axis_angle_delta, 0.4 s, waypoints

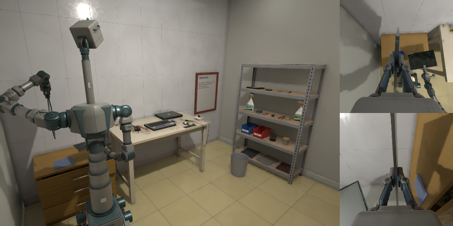R 471 -56 733, 98 21 0, 0 -1 -100, 5. L 506 271 1246, 61 1 -79, 1 -100 -1, 7. Base. Camera -1335 163 1532, 83 -49 -27, -50 -86 0

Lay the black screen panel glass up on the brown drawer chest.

right position: -2.1 -0.1 -9.8; rotation: 0.02 -0.10 -0.99 5.0; gripper: 0.0
left position: -0.1 0.0 0.1; gripper: 0.0
base: 0.0 0.0 0.0
